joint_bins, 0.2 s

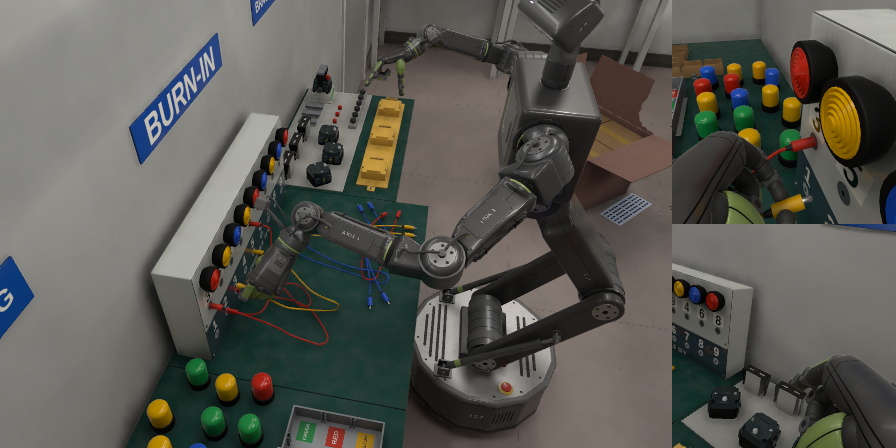R joints -4 71 16 110 106 -52 -2, 446 -325 235, 13 55 -83, 92 25 31, 72, tips 15 -12 123, 16 105 124, 6 44 75, -10 40 66, -21 39 60. L joints 57 49 -53 73 18 -76 125, 648 490 136, 61 2 -79, 2 -100 -1, 1, tips 18 -35 106, 18 -56 108, 7 -45 62, -10 -43 56, -22 -42 51. Torso joints 403. Base. Camera 300 1200 1030, 14 -73 -67, -98 -20 1

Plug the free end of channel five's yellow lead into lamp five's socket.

128 128 128 128 128 128 128 191 128 128 128 128 128 128 128 128 128 128 128 128 128 128 128 131 121 127 117 126 132 125 0 128 128 128 128 128 128 128 128 128 128 128 128 128 128 128 128 128 128 128
